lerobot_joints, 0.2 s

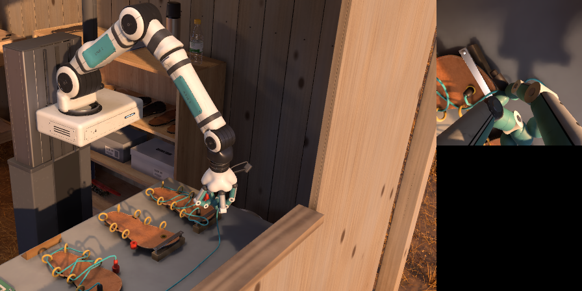R joints 2 42 96 11 43 74, 620 11 100, -2 14 -99, 8 -99 -14, 37, tips 0 26 106, 7 -3 146, 16 22 108, -16 22 108, -7 -4 146. Torso joints 766. Base. Camera 1294 -1226 975, -44 79 -43, 86 51 7
{"j1.pos": 2.5, "j2.pos": 42.3, "j3.pos": 96.3, "j4.pos": 11.4, "j5.pos": 43.2, "j6.pos": 74.4, "grip.pos": 23, "thumb_x.pos": 0.0, "thumb_y.pos": 25.5, "thumb_z.pos": 106.3, "index_x.pos": 6.7, "index_y.pos": -3.3, "index_z.pos": 146.1, "middle_x.pos": 15.8, "middle_y.pos": 22.2, "middle_z.pos": 108.3, "ring_x.pos": -16.1, "ring_y.pos": 21.5, "ring_z.pos": 108.0, "little_x.pos": -7.0, "little_y.pos": -3.6, "little_z.pos": 146.2, "t1.pos": 765.7, "forward.pos": 0.0, "left.pos": 0.0, "turn_left.pos": 0.0}

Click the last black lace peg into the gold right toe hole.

{"j1.pos": 1.1, "j2.pos": 37.3, "j3.pos": 101.5, "j4.pos": -4.3, "j5.pos": 41.2, "j6.pos": 83.9, "grip.pos": 23, "thumb_x.pos": 0.0, "thumb_y.pos": 25.5, "thumb_z.pos": 107.0, "index_x.pos": -0.5, "index_y.pos": -3.3, "index_z.pos": 141.9, "middle_x.pos": 16.2, "middle_y.pos": 21.4, "middle_z.pos": 108.3, "ring_x.pos": -16.0, "ring_y.pos": 21.5, "ring_z.pos": 107.8, "little_x.pos": 0.7, "little_y.pos": -3.0, "little_z.pos": 141.9, "t1.pos": 765.7, "forward.pos": 0.0, "left.pos": 0.0, "turn_left.pos": 0.0}
